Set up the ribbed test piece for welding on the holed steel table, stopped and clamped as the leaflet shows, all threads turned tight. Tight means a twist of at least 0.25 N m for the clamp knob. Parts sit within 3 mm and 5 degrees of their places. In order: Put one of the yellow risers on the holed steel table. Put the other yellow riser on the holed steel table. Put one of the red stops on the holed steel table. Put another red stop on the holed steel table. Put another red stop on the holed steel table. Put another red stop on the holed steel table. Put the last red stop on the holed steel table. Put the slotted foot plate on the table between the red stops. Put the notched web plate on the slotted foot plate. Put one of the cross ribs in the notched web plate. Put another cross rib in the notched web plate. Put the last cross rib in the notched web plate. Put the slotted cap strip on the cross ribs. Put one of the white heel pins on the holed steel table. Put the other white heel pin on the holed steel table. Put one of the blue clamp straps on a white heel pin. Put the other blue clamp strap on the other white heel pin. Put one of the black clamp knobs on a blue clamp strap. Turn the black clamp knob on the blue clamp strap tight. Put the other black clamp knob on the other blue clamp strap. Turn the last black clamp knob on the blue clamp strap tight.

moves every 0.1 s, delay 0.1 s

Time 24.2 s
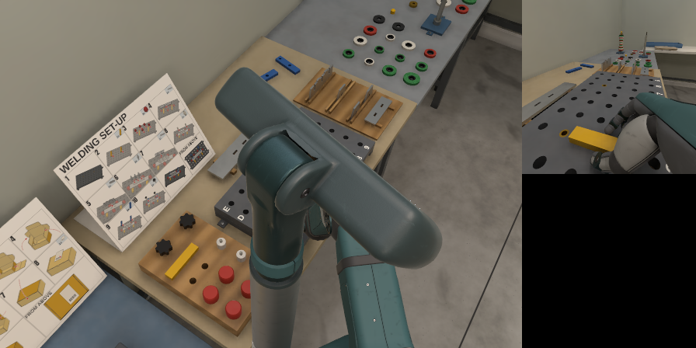C553 R518788445446576536556501583020t515523624i515571625m506544571e538672356

R468488477499493499500
R460495473499491498500m500500501
R459497473499491498500
R462497475499492499500
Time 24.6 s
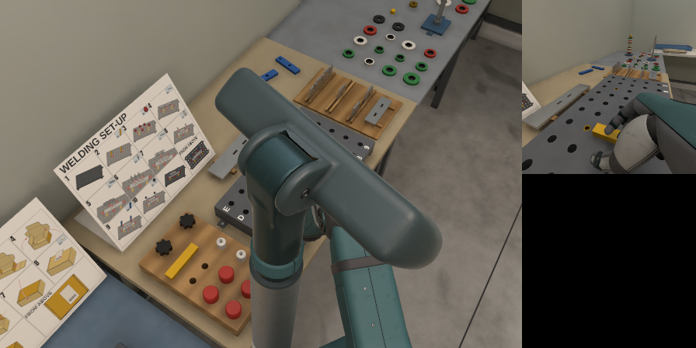C553 R506783436444577530548500588018t515524624i515570625m507544574e531666353

R466497478500493500500
R473498483500494500500
R481499487499496499500
R489499493
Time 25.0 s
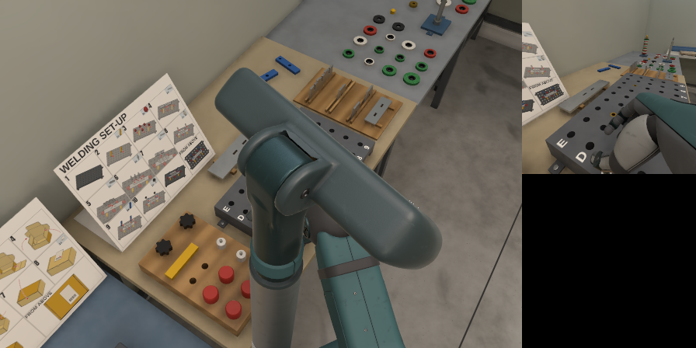C553 R494782428442578525539500592018t515524624i515570625m507543574e526664350

R495499497500499500500
hold
hold
hold
B503500504
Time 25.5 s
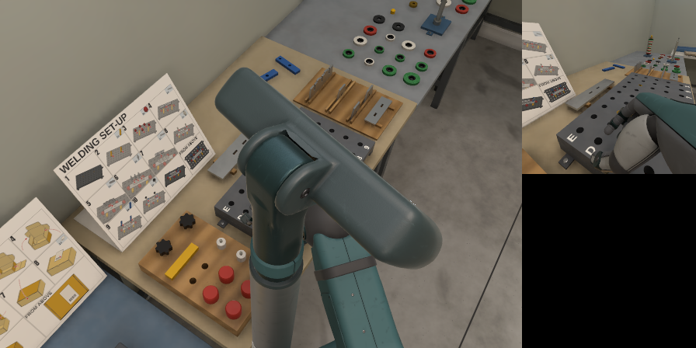C553 R492782427442578524538500592018t515524624i515570625m507543574e525664350

B509500511
B517500519
B524500525
R500500500 B531501532
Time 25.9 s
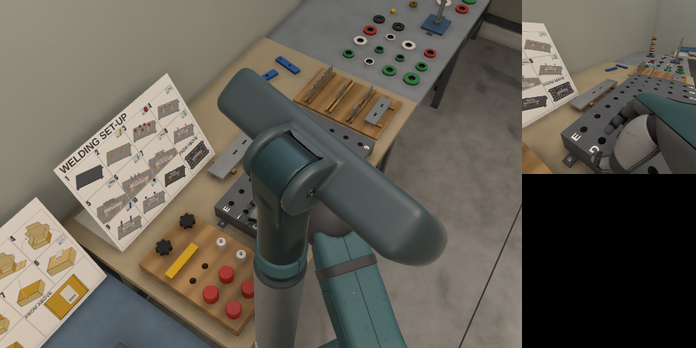C553 R490782427441578521534500594018t515524624i515570625m507543574e527664352

B538501540
B544502547
R501500500 B550502554
R500500499 B555503560
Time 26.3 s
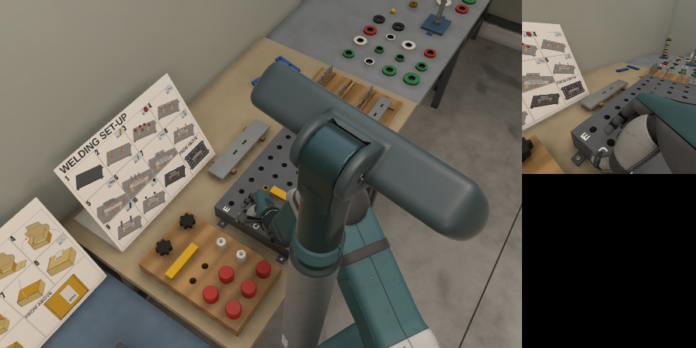C553 R485782428439578514522500597018t515524624i515570625m507543574e532664358

B560503566
B563504571
R499500500 B567505575
B571505579
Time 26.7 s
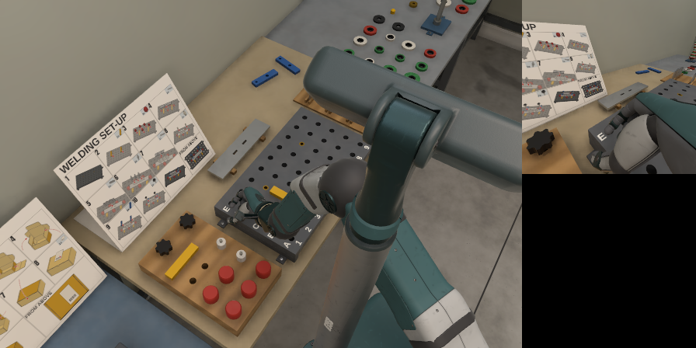C553 R477782427437578502503500600018t515524624i515570625m507543574e536664369

B574505580
R500500501500500500500 B575506582
R500500500 B576506585
B576506584
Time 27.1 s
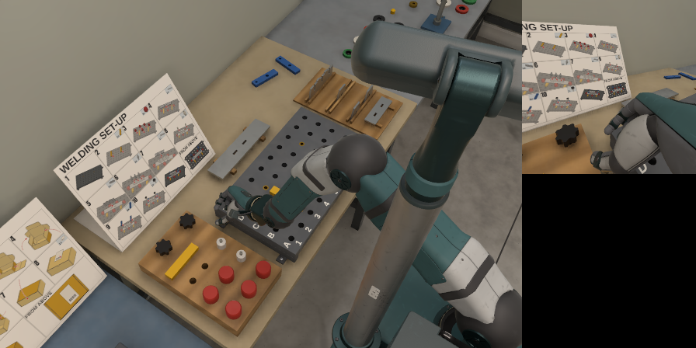C553 R468782425439578487479500598018t515524624i515570625m507543574e540664382

B576506584
B575506583
B574506581
B572506578
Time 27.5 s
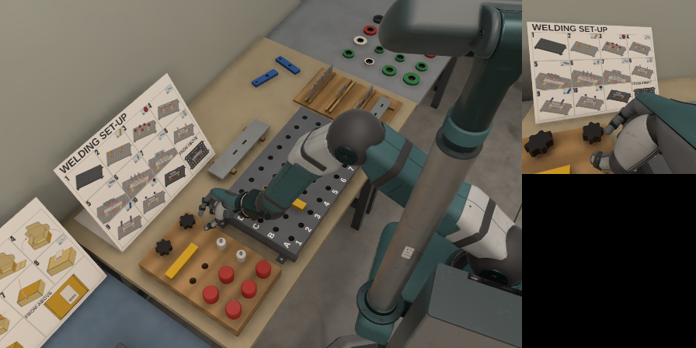C553 R460782421444578473456500590018t515524624i515570625m507543574e540664396

B569505575
B565505570
B560504566
B555504561
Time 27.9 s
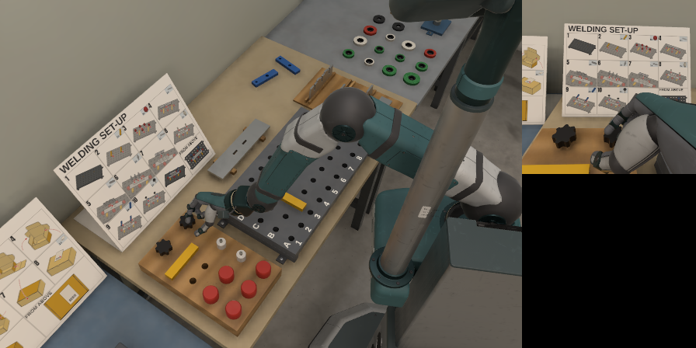C553 R454782416451578461438500578018t515524624i515570625m507543574e537664408

R500500500 B550504555
B545503549
B539502539
R500500500 B532502532
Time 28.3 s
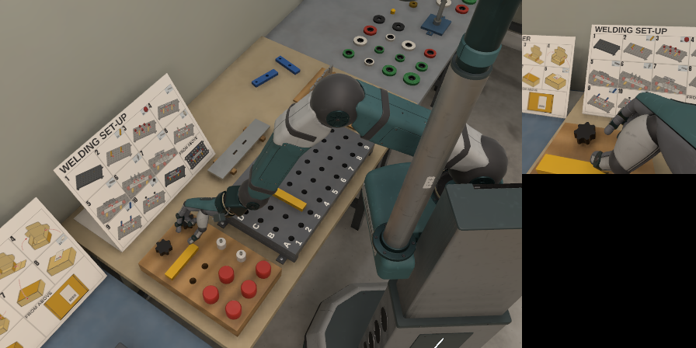C553 R450782411458578454426500568018t515524624i515570625m507543574e533664416

B525502526
B518501517
R501500501 B511501508
hold
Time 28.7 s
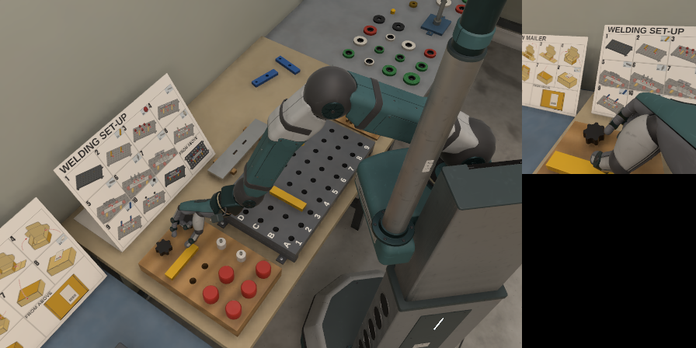C553 R448782409461578451422500562018t515524624i515570625m507543574e531664419

hold
hold
hold
hold
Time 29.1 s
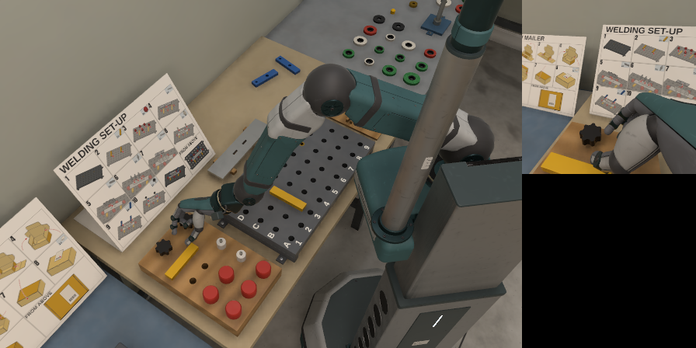C553 R448782410461578451422500562018t515524624i515570625m507543574e531664420

hold
hold
hold
hold
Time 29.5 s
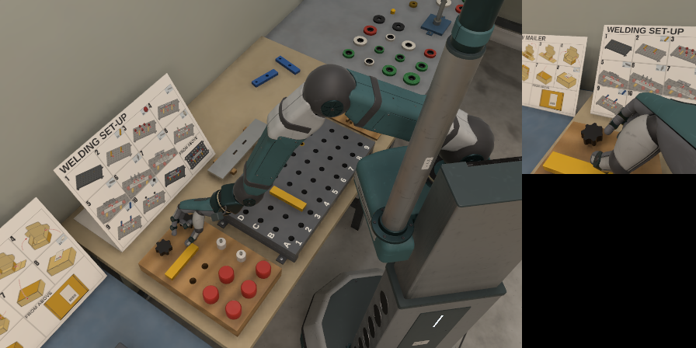C553 R448782409461578451422500562018t515524624i515570625m507543574e531664420

R500500498
R501500486501497500500
R501501474501494499500
R501506474501495499500
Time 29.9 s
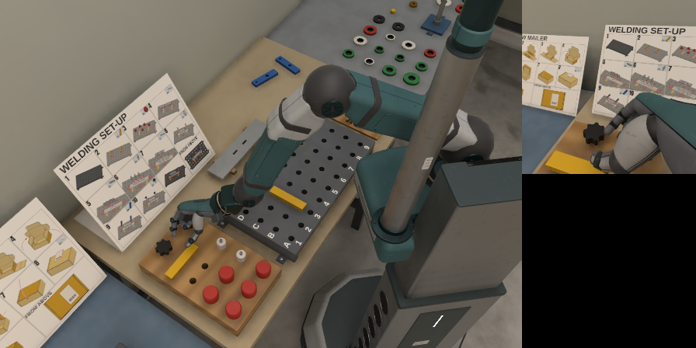C553 R448782406463578450420500560018t515524624i515570625m507543574e531664418

R501510482501496500500
R501509491
hold
R500501499
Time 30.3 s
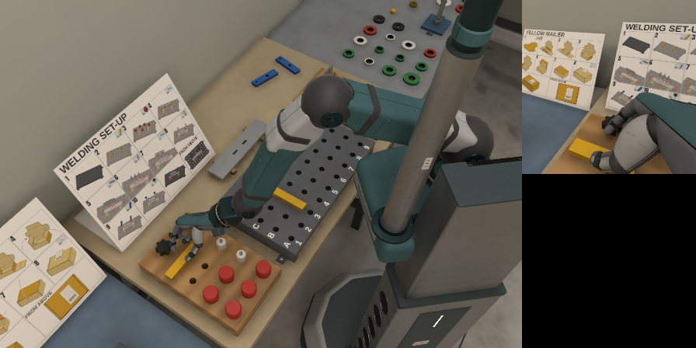C553 R449786399466579450417500556018t515524624i515570625m507543574e530667415

R500500500
hold
hold
R501508500
R501517500
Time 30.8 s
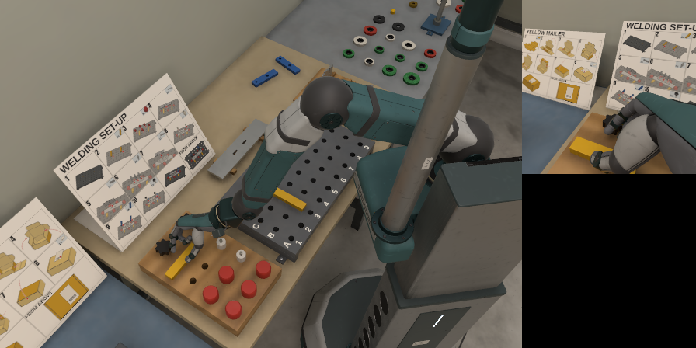C553 R448786399465579450417499556018t515524624i515570625m507543574e530668415

R500520500
R500515499
R501508500
R501502500500500500500
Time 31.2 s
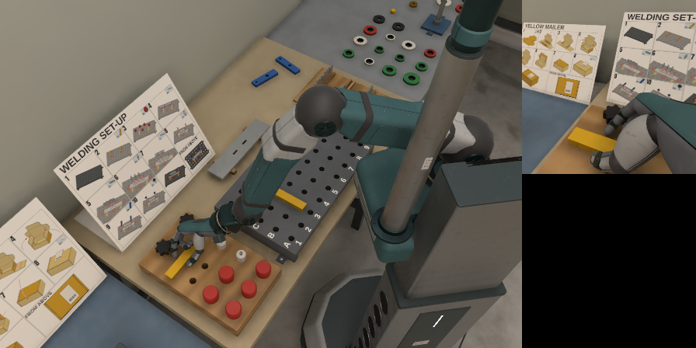C553 R449793399466579449417500556018t515524624i515570625m507543574e528672415

hold
Rt500504500i500495500
hold
Rt500504500i500495500
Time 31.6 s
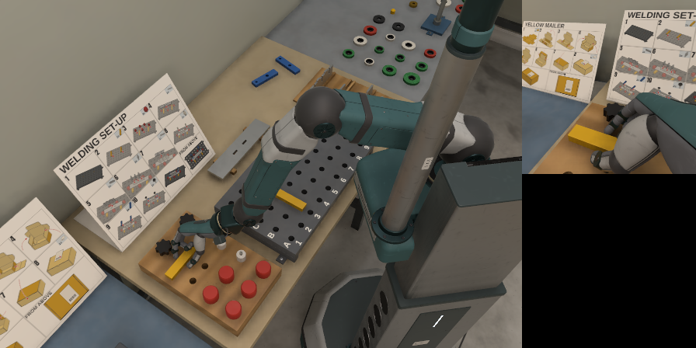C553 R449793399466579449417500556015t515525624i515568625m507543574e528673415

Rt500503500i500495500
Rt500503500i500499500
Rt500503500i500500499
Rt499499500i500498499
Rt500504499i501491498m500500499
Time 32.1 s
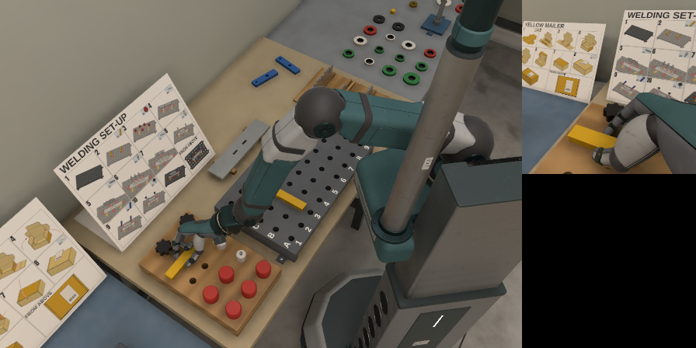C553 R449793399466579449417500556011t515529624i515566625m507544574e528673415

Rt501510497i502485496m500500497
Rt502516495i503482495
R500497500m500500497
R501483501t501515496m500500497
R502467504500501500500m500500497
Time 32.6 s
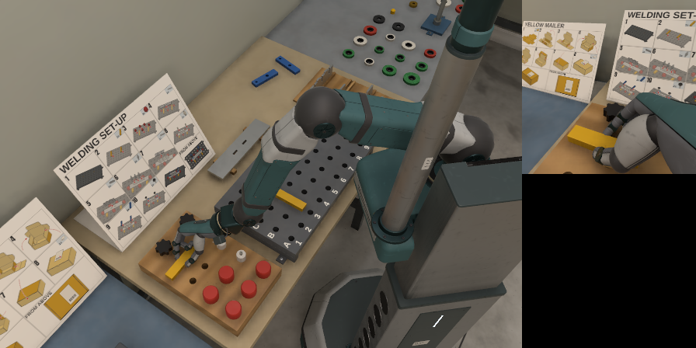C553 R449793399466579450417500556009t515530624i516563625m507544571e528671415

R509464517500503500500m500500497
R517471532500506500500m500500497
R521484541500507500500
R521492541500508500500t503516495i502485495m500500497
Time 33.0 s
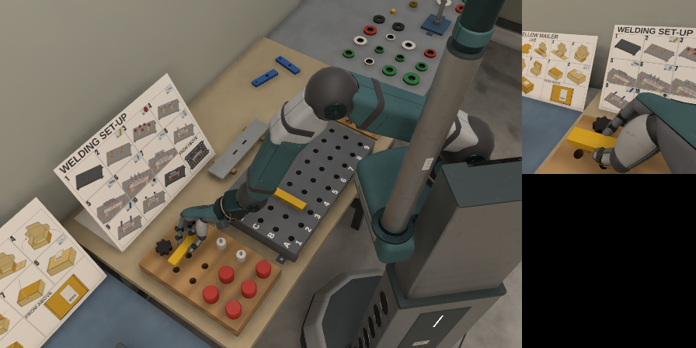C553 R452781406464579451420500559009t514529624i516563625m507544567e533661418

R518497533500506500500
R513498524500505500500
R506499513m500501498
hold
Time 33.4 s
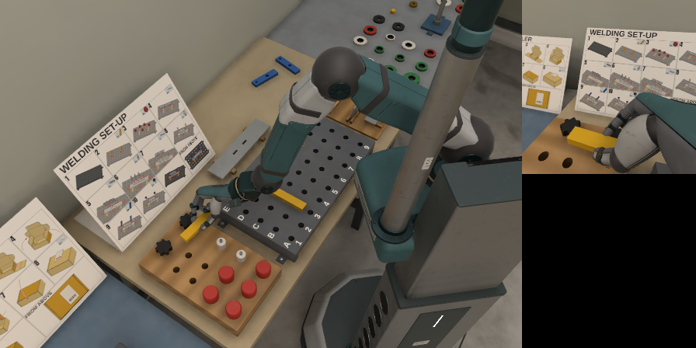C553 R459779420459579455426500567009t515530624i515563625m507544564e535657426

hold
hold
B500500499
B496500496
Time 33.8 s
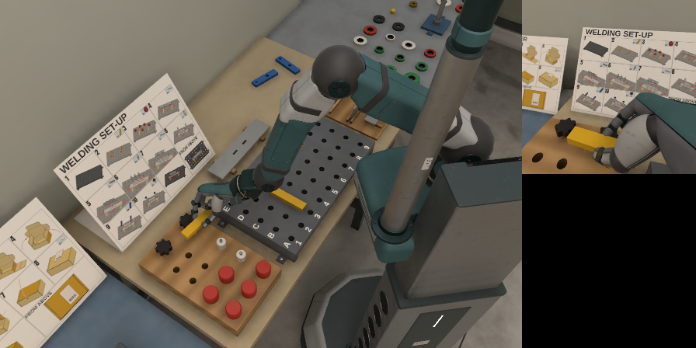C553 R459779421459579455426500567009t515530624i515563625m507545563e535657426

B489500488
R501498500 B481500481
B473500477
R501499500 B465500471
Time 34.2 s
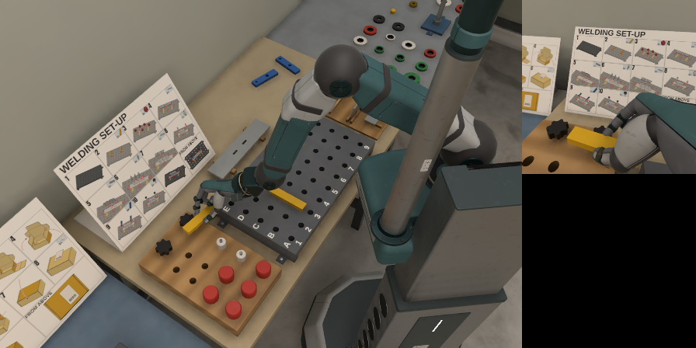C553 R461779425456579457430500571009t515530624i515563625m507545563e537657424

B457501464
R501499500 B451501455
B445501448
B440502441
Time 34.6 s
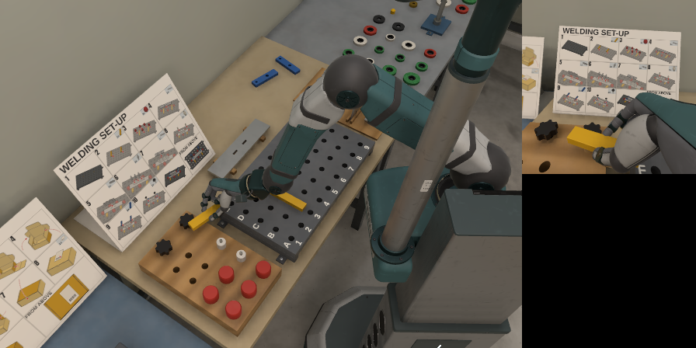C553 R466779426451579464440500580009t515530624i515563625m507545563e542657414

R500499500 B435502433
B432503428
R501499501 B428503423
B426504420
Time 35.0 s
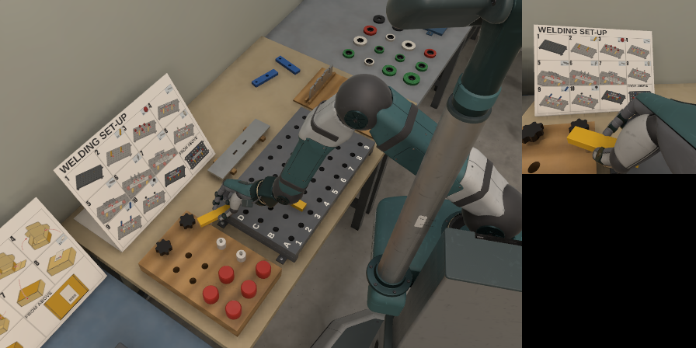C553 R474779427445579474458500591009t515530624i515563625m507545563e545657400

B426504418
B426504417
B427505418
B428505419
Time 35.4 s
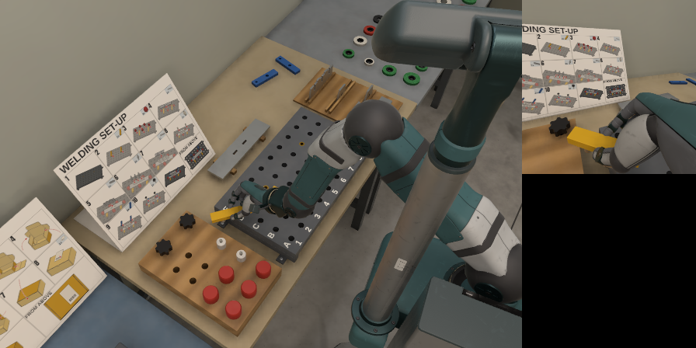C553 R482779427441579486477500597009t515530624i515563625m507545563e546657388

B431504423
B435504428
B440504431
B445503438
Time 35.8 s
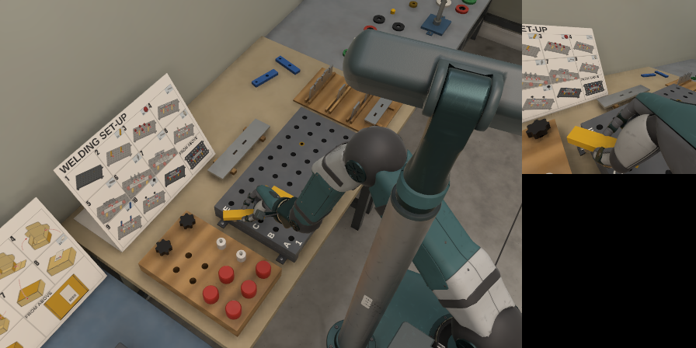C553 R491779426439579501501500600009t515530624i515563625m507545563e545657371

B450503447
R499499500 B457502453
B464502461
B472501470
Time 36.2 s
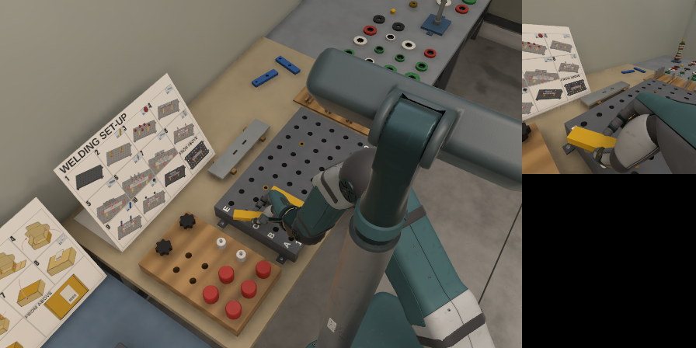C553 R496779424440579510515500599009t515530624i515563625m507545563e542657364

R501499500 B480501478
R500499499 B489501488
R500499499t503515495
R500499500
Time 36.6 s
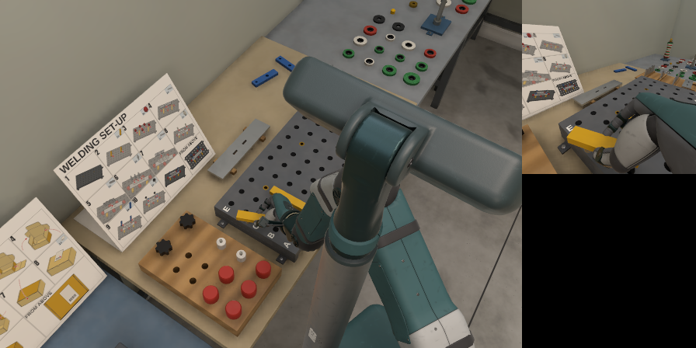C553 R498779422440579513521500598009t515530624i515563625m507545563e540657359

hold
hold
hold
hold
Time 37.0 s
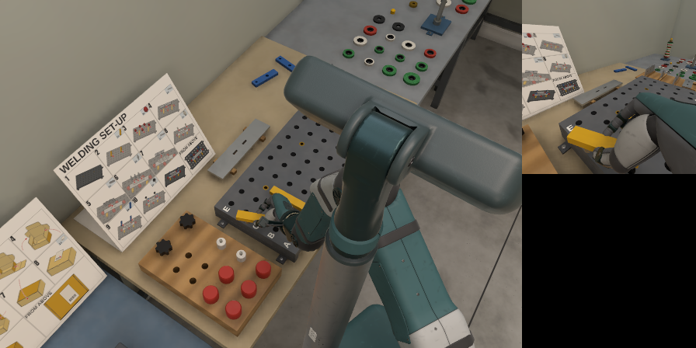C553 R498779422440579513521500598009t516529624i515563625m507545563e540657359

hold
hold
hold
R511499513500503500500 B500500500
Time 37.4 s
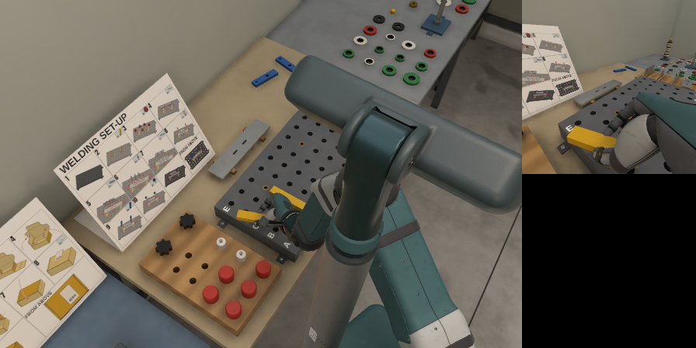C553 R498779423440579513522500598009t516529624i515563625m507545563e540657359

R522500528500506500500
R530500539500509501500
R533500543500509501500
R535500544500509500500
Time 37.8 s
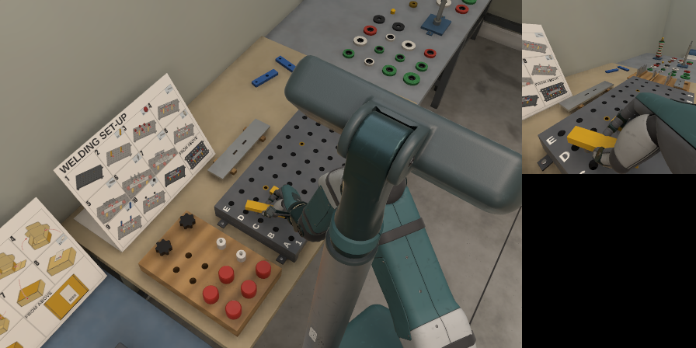C553 R507780435441579518530500595009t516529624i515563625m507545563e546660364

R536500545500509500500
R537501545500509500500
R537500545500509500500
R537500545500508500500
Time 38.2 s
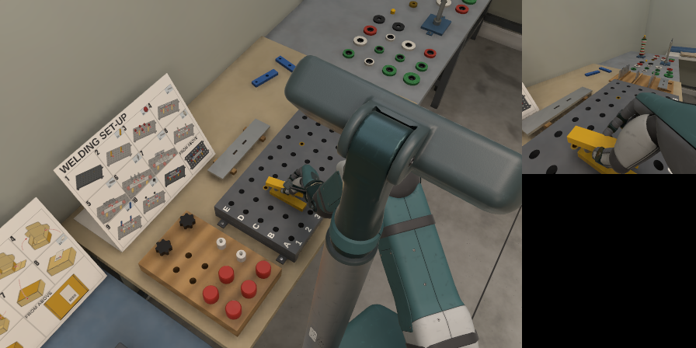C553 R521781453444579525542501591009t516529624i515563625m507545563e553666369

R537500545500508501500
R537500546500508501500
R537500545500507500500
R535500543501506500500
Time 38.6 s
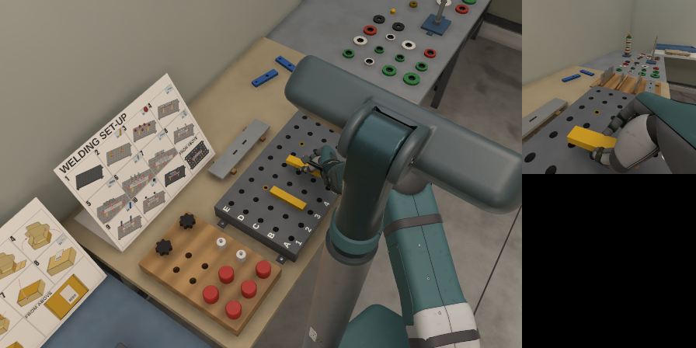C553 R533781470446579530551502586009t516530624i515563625m507545563e559672373

R532501539501506501500
R525505529501505501500
R516509518
R508508507
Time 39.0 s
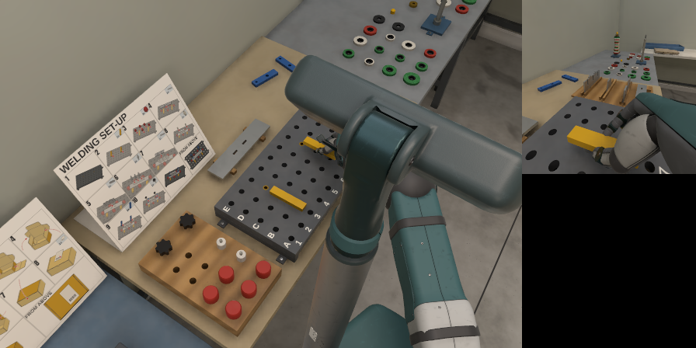C553 R546783487448578535558502582009t516530624i515563625m507545563e565685378

R503504502
R502500500500500500500
hold
hold
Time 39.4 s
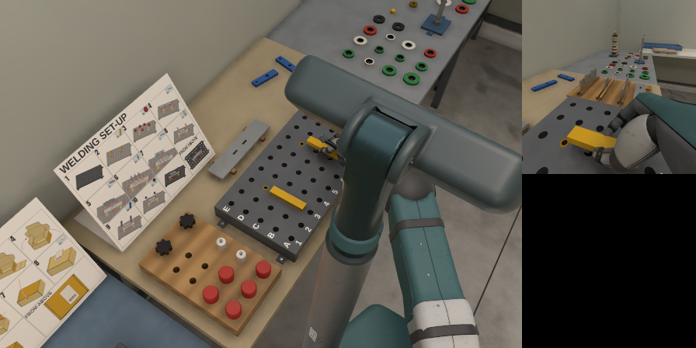C553 R547785488448578535558502581009t516530624i515563625m507545563e565687378

hold
R500499499
R499499498501499499500
R499500498502498498500
R499501499502498498500
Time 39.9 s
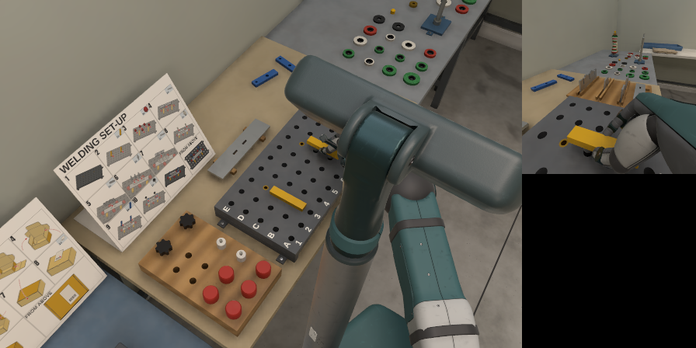C553 R547785488449578535558501582009t516530624i515563625m507545563e565687378

R500504499
R500505499
R500505499
R500504499
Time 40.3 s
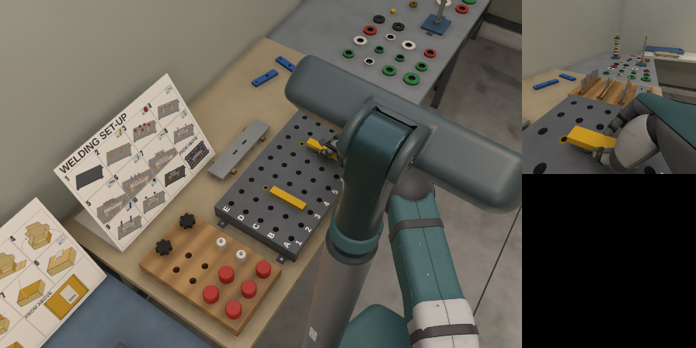C553 R547787487450579535556499583009t516530624i515563625m507545563e565688378

R500504499
R500505500
R500505500
R500505499
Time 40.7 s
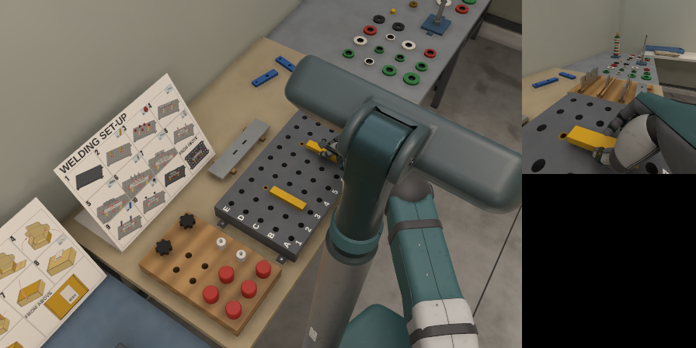C553 R547789487450579535556499583009t516530624i515563625m507545563e565690379

R501504499
hold
hold
R500500499
